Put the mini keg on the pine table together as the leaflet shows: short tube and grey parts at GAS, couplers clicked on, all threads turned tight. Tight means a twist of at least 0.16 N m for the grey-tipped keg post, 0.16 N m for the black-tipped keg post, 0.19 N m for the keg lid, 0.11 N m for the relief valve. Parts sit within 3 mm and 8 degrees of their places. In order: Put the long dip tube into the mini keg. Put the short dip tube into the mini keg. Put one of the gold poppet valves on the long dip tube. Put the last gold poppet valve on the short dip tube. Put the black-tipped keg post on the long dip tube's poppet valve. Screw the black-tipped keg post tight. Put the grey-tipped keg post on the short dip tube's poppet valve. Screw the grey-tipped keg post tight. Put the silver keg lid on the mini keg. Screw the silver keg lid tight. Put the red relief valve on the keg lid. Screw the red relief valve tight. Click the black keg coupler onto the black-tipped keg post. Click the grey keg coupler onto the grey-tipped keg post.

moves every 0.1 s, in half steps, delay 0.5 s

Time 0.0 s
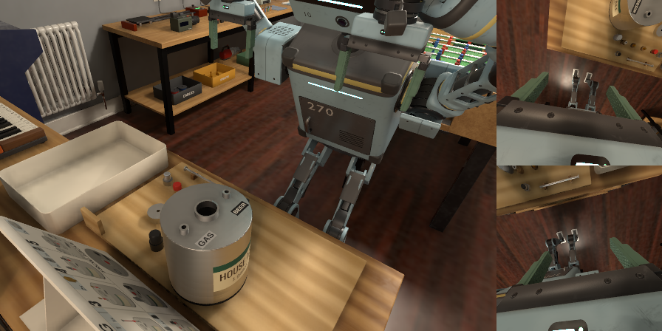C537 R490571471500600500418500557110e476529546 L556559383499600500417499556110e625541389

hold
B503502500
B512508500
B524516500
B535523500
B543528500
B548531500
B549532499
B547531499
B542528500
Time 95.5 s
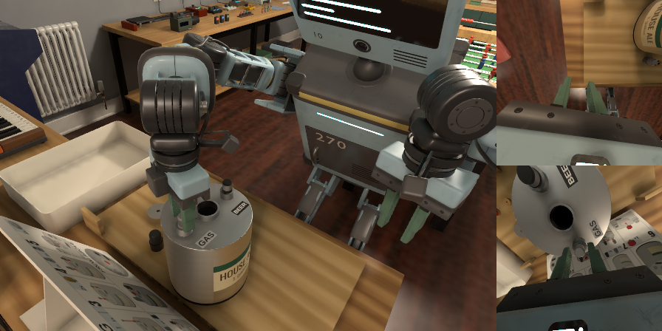C537 R476605345500600500575500434032e476561421 L561592334499600499436500576030e637557331

R499500498500382500500
R500500500500380500500
R500500500500378500500e500500500
R500500500500380500500
R500498500500380500500
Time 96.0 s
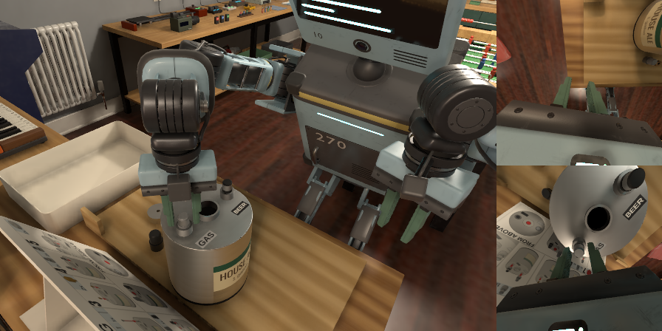C537 R476605345500600500592500539032e474564421 L561592334499600499436500576030e637557331

R500502500501380502500
R500500500501378502500
R500500500500380500500
R500500500500378500500
R498500501501380502500
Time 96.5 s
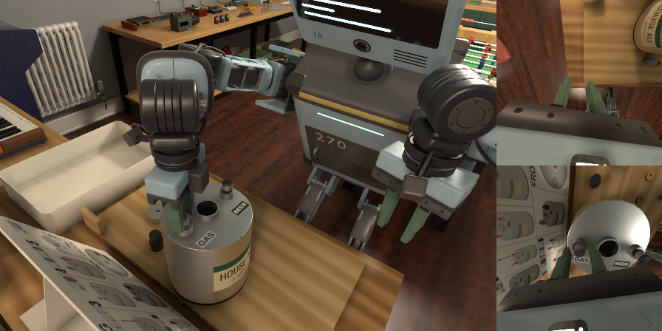C537 R476605345501600500506500600032e474565420 L561592334499600499436500576030e637556331

R500500500501406502468
R502500499500454500500
R500500500500488500500
R500500500
R500500500500526500500
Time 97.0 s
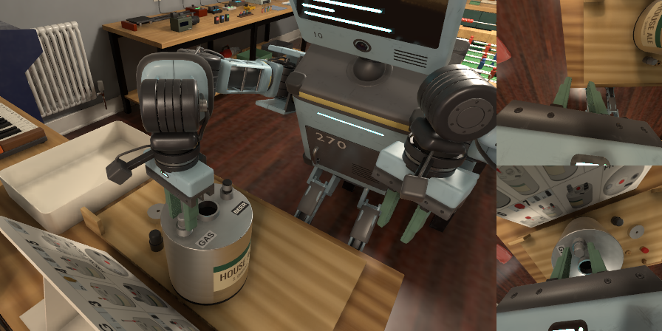C537 R475605345500600500413500549032e474567420 L561592334499600499436500576030e637556331

R500500500500574500500
R500500500499610498500e501488502
R500500500499618498500
R500500500499620498500
R500500500499620498500
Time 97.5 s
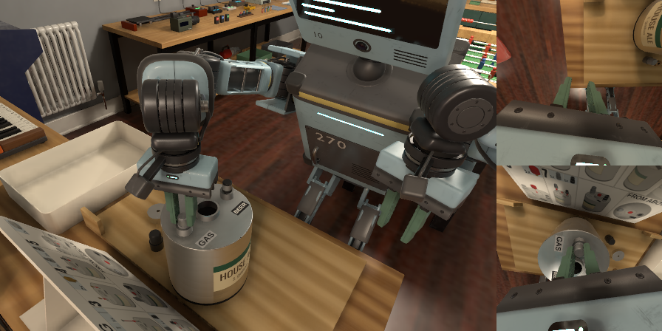C537 R476605345500600500402500521018e474568419 L561592334499600499436500576030e637556331

R500500500499622498500
R500500500499622498500
R500500500498620501500
R500500500498622501500
R500502500497620500500
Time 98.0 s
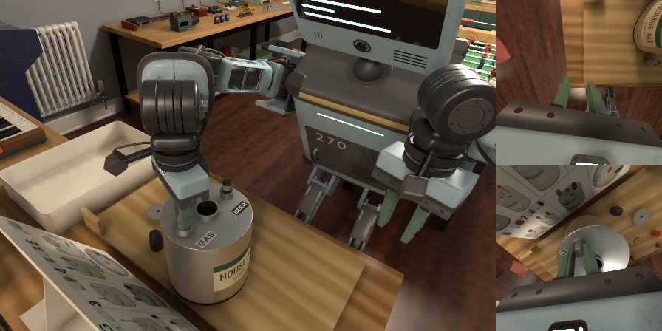C537 R476605345500600500464500593018e474566420 L561592334499600499436500576030e637557331

R500502500498620501500e501488504
R500502500500620500500
R500502500500620500500
R500502500500620500500
R500502500500620500500
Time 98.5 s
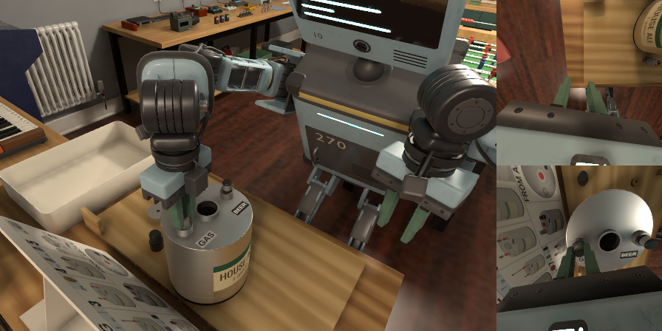C537 R476605345500600500569500572018e474565421 L561592334499600499436500576030e637557331

R500502500500620500500
R500502500500622500500
R500502500500622500500e506486500
R500502500500620500500
R500502500500622500500
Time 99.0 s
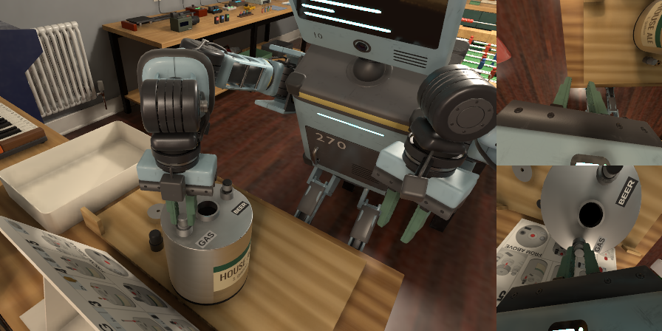C537 R476605345500600500596500471018e475562421 L561592334499600499436500576030e637557331

R500502500500622500500
R500502500500620500500
R498502501500620500500
R498502501501620502500
R498502501501622502500
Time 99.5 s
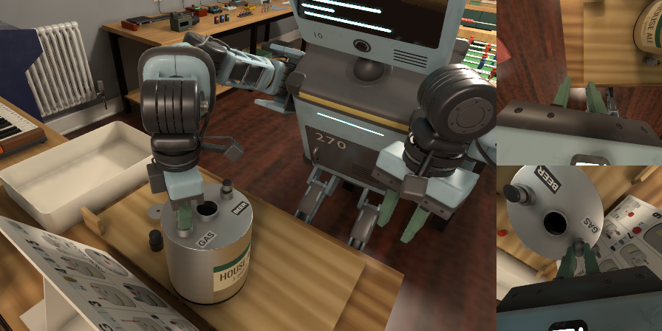C537 R476605345500600500516500401018e476559421 L561592334499600499436500576030e637557331

R498502501500594500500
R498502501500548500500
hold
hold
R498502501500500500514
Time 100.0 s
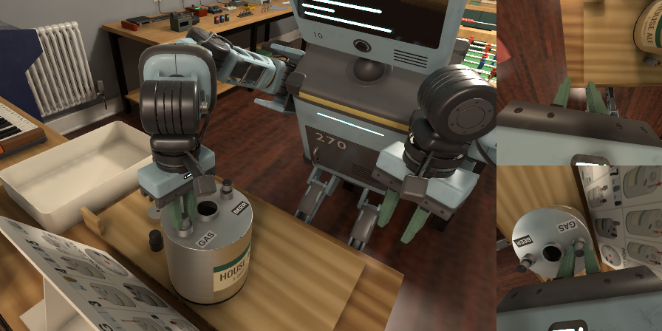C537 R476605345500600500419500442018e478557421 L561592334499600499436500576030e637557331

hold
hold
R500500500
R502500499500492500500
R502500499500456500500
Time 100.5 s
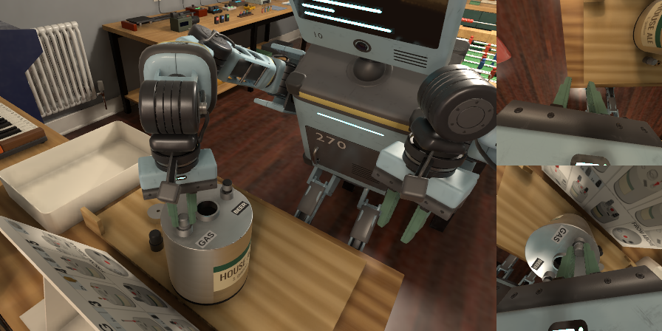C537 R476605345500600500404500471018e478557421 L561592334499600499436500576030e637557331

R500500500500416500500e500500500
R500500500500398500500
R500498500500396500500
R500500500500394500500
R500500500500392500500
